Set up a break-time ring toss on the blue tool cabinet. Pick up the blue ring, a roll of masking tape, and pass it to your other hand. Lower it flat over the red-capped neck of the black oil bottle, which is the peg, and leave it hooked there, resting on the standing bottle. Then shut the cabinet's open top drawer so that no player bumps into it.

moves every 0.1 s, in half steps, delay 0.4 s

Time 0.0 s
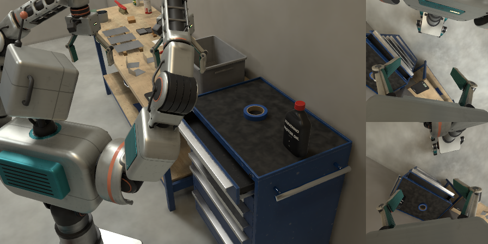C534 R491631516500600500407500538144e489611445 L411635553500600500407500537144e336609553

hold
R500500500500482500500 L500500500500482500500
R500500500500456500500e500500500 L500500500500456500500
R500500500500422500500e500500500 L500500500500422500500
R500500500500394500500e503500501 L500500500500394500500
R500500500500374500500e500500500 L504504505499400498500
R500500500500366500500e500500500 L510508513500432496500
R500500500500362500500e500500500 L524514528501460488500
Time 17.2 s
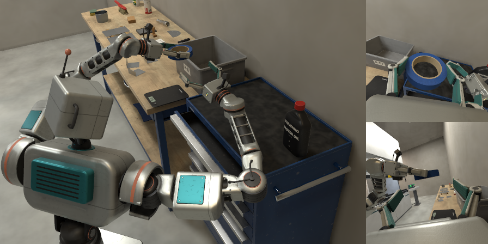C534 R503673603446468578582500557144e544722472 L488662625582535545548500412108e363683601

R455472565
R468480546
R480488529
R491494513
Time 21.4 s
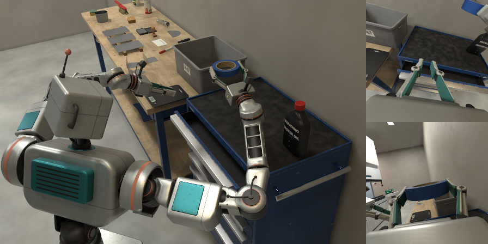C534 R537670590473468591596500528110e541726455 L474702602578551535541500409011e350693613

R608516423498520501500e484520461 L502594471496504511500
R608516423501520502500e483520468 L503596474495504509500
R608516423501520502500e485516474 L502598477495504509500
R608514420500520500500e486512475 L501598479497504508500
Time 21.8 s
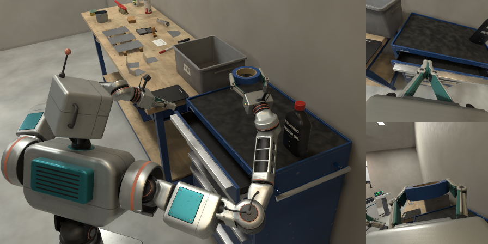C534 R556673576484468593599500516110e538732446 L474718597576557531538500408000e352699615

R608512420500520500500e489508481 L501602484
R604514425500520500500e491506486 L500600491499502503500
R598514432500520500500 L499592498
R579510443500516500500 L500564500
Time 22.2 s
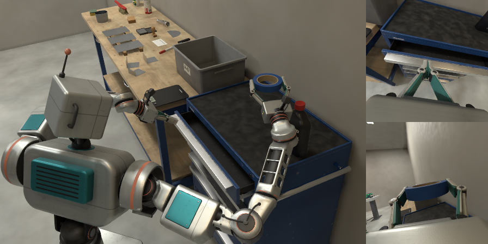C534 R575676563496468595600500505110e535736440 L475735592573562528536500407000e355705616

R555504457500510500500 L500536500
R529502477500506500500 L499516498
R514502491
hold
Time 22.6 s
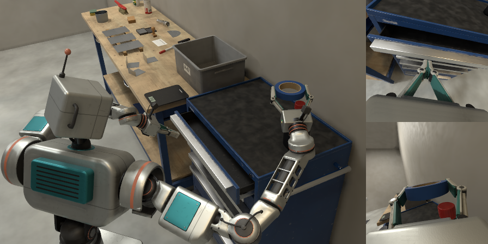C534 R594679550507468595600500493110e533737437 L475752590572564527535500406000e357715618

R500500500
hold
hold
hold
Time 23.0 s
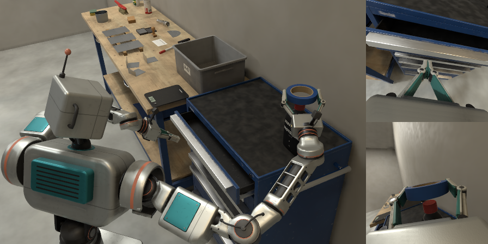C534 R601679544511468594599500488110e533737437 L475757590573564527534500406000e357718618

hold
R498498501 L500498500
hold
hold
R500498500
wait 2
R499508498
R499520498
R499540498
R499556498
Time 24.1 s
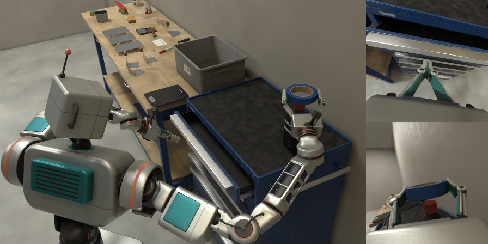C534 R601679544511468594599500488110e533737437 L475757590572564527535500406000e357718618

R499568498
R496568497
R497560499
R499548498e490514489
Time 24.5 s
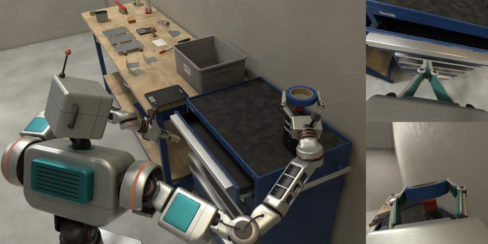C534 R601682544511468594599500488110e533738436 L475757590572564527535500406000e357718618

R500534500
R500522500
hold
R498504501500500500534
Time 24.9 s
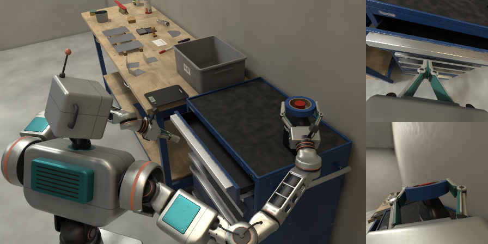C534 R600693544511468594599500488110e530743433 L475757590572564527535500406000e357718618

hold
R500500500
hold
hold
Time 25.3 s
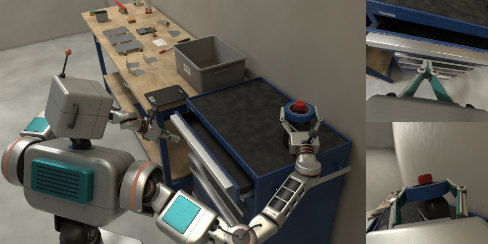C534 R600698544511468594599500488110e530744432 L475757590572564527535500406000e357718618

hold
hold
hold
R499498485
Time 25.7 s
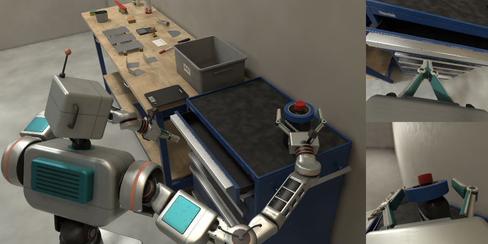C534 R600698544511468594599500488144e530744432 L475757590572564527535500406000e357718618

R496498464
R493496433
R489494406
R488492389e460510448 L503500501
R488492384497500499500 L508500503e505504497
R490492403 L519498509
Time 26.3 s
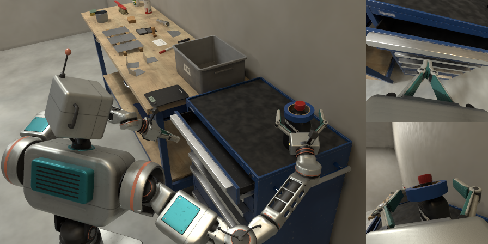C534 R600698542511468594599500488144e529745431 L475757590572564526534500406000e357718618

R493498428 L534502515
R497498461500498500500 L546500523
L555498523
L562498524
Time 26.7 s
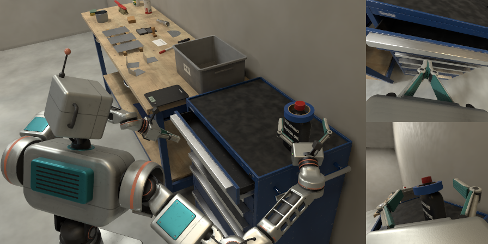C534 R598697524512468594599500488144e522747423 L475756590573563527535500406000e357717618

L572498530
L571498529
R499500498 L560498525
L547500520
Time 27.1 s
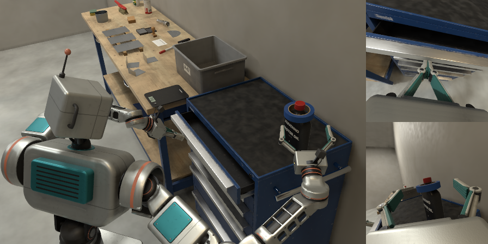C534 R597696514511469594599500488144e519748420 L482757593572564526535500406000e361719616

L535500514
L521500508
L508498503
L481492493
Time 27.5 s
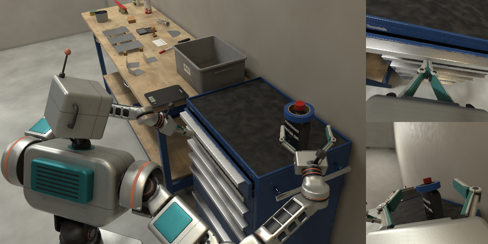C534 R597696514511469594599500488144e519748420 L493757598572564526534500406000e368721612

L454484482500500500540
L423474468500500500540
L404470461500500500540
L412474464500500500540
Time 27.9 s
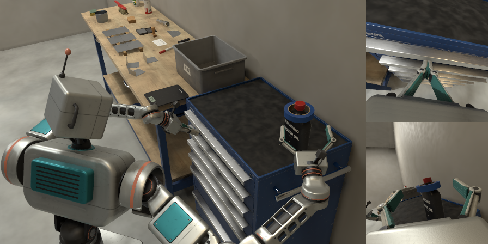C534 R597696514511469594599500488144e519748420 L498757600572564526535500406000e372722610

R501500502 L433482474501500502540
L462490485499500503540
L483496492499500503540
L496498500499500503540
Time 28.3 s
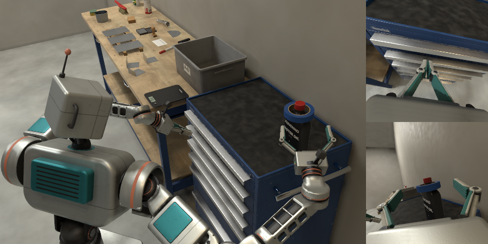C534 R597696514511469594599499488144e519748420 L487753595573563527534500406011e364718615

L500500500500500500540
L500500500500500500539
hold
hold
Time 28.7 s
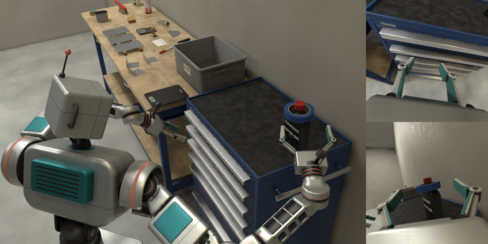C534 R597696514511469594599499488144e519748420 L479750592573563527534500406090e359715617

hold
hold
hold
R501500497
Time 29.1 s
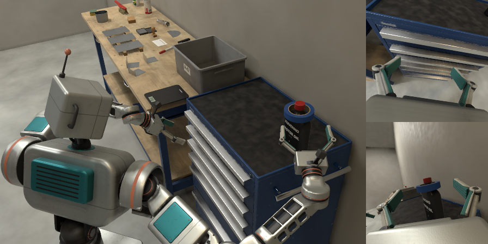C534 R597696514511469594599499488144e519748420 L478750592572564526534500406144e359715617

hold
hold
R500500500
hold
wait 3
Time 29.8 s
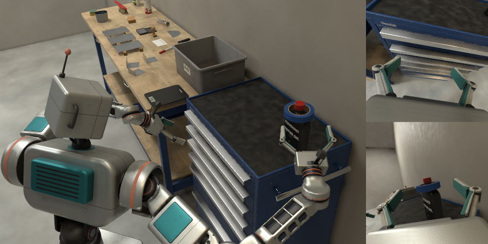C534 R597696514511469594599500488144e519748420 L478750592572564526534500406144e359715617

hold
hold
hold
hold
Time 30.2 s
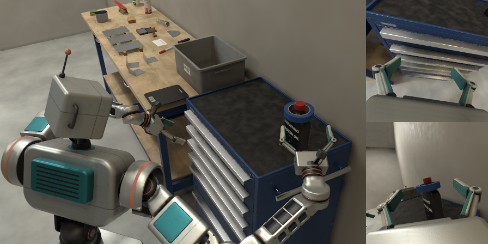C534 R597696514511469594599500488144e519748420 L478750592572564526534500406144e359715617

hold
hold
hold
hold
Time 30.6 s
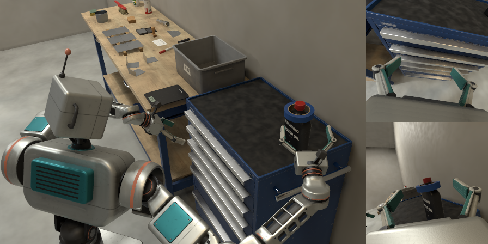C534 R597696514511469594599500488144e519748420 L478750592572564526534500406144e359715617

done
